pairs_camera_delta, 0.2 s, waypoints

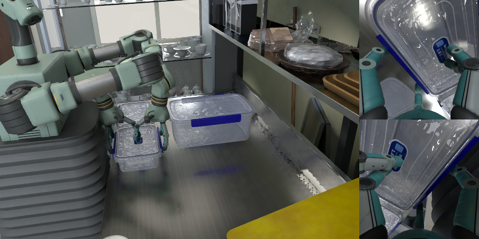R -231 80 1204, 28 85 44, -95 31 -1, 126, tips 0 -70 146, 61 38 146, -61 37 146. L -103 76 1194, -17 90 39, -97 -10 -21, 126, tips 0 70 147, 61 -37 146, -61 -38 146. Base. Camera 645, -5 -90 -43

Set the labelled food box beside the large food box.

R: position x=+2 y=-6 z=-3 rotation rx=+0.1 ry=+0.1 rz=-0.2 grip=-15 thumb thumb_x=+0 thumb_y=+0 thumb_z=+0 index index_x=-1 index_y=-5 index_z=+0 middle middle_x=+0 middle_y=-5 middle_z=+0 | L: position x=-3 y=-5 z=-2 rotation rx=+0.0 ry=-0.2 rz=+0.3 grip=-15 thumb thumb_x=+0 thumb_y=+0 thumb_z=+0 index index_x=-1 index_y=+6 index_z=+1 middle middle_x=+1 middle_y=+7 middle_z=+1 | base forward=+0 left=+0 turn_left=+0.0
